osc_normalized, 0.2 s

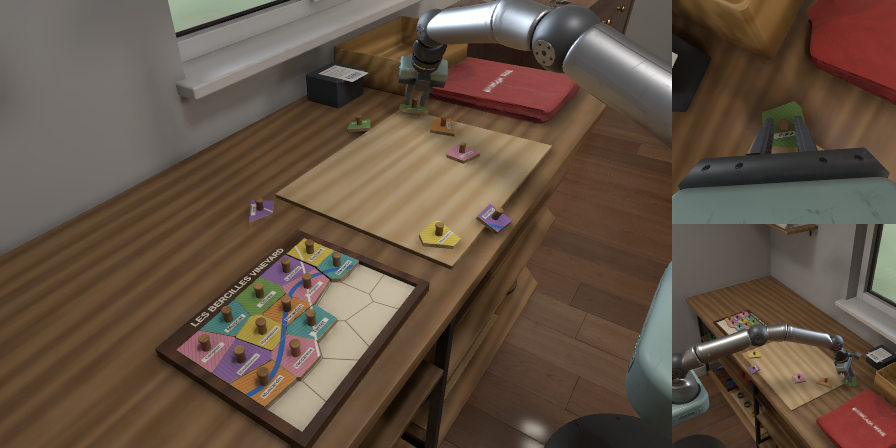R 772 -352 39, 33 -28 -90, -83 -55 -13, 28. Camera 175 723 555, 51 -62 -60, -79 -61 -4

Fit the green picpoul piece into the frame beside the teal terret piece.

[0.000, 0.000, 0.000, 0.000, 0.000, 0.000, 0.99]
